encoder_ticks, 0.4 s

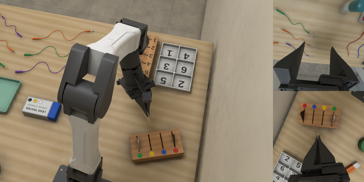R joints -3 18 102 80 110 -44, 293 -399 87, -34 -33 -88, -71 71 1, 1. L joints 0 25 76 79 89 0, 397 296 113, -1 -2 -100, 0 100 -2, 75. Camera -87 -493 890, 47 16 -87, 32 -95 0
2016,2251,3209,2958,3301,1544,1,2048,2330,2915,2952,3056,2046,75

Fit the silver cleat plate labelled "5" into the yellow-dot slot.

1887,2214,3300,2940,3286,1620,0,2048,2330,2915,2952,3056,2046,75
